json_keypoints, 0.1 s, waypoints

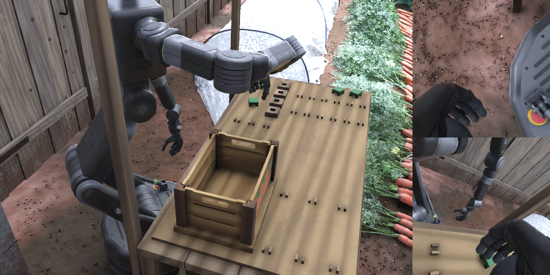R 345 -301 988, -1 4 -100, -23 97 4, 43, tips 15 18 125, 21 76 125, 4 76 125, -12 77 121, -27 78 109. L 171 250 411, -65 5 -76, -76 8 65, 42, tips 15 -18 125, 21 -75 125, 4 -75 125, -12 -76 122, -27 -78 109. Base. Camera -329 -1367 1672, 33 75 -57, 91 -41 -1
{"right": {"points": [346.7, -305.3, 1107.6, 352.5, -331.7, 986.5, 337.8, -270.1, 989.0], "thumb": [15.4, 17.9, 124.7], "index": [20.9, 76.1, 125.4], "middle": [4.0, 76.5, 125.5], "ring": [-12.2, 76.8, 121.3], "little": [-27.3, 78.3, 109.0]}, "left": {"points": [248.2, 243.8, 502.4, 147.2, 252.7, 431.1, 193.9, 247.9, 391.1], "thumb": [15.1, -18.3, 124.5], "index": [21.0, -74.7, 125.2], "middle": [4.1, -75.3, 125.3], "ring": [-12.4, -75.9, 121.7], "little": [-27.3, -77.7, 109.0]}, "base": [0.0, 0.0, 0.000]}

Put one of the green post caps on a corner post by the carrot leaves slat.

{"right": {"points": [382.9, -257.4, 1094.7, 393.4, -282.6, 973.7, 370.0, -224.5, 975.8], "thumb": [15.4, 17.9, 124.8], "index": [21.4, 75.5, 125.4], "middle": [4.0, 76.5, 125.4], "ring": [-12.2, 77.2, 121.2], "little": [-27.3, 78.2, 108.9]}, "left": {"points": [248.4, 243.2, 502.0, 147.3, 252.8, 431.1, 193.7, 247.4, 391.0], "thumb": [14.7, -18.3, 124.0], "index": [20.9, -74.9, 125.2], "middle": [4.1, -75.2, 125.4], "ring": [-12.4, -75.7, 121.7], "little": [-27.0, -77.3, 108.9]}, "base": [0.4, -0.2, 0.000]}
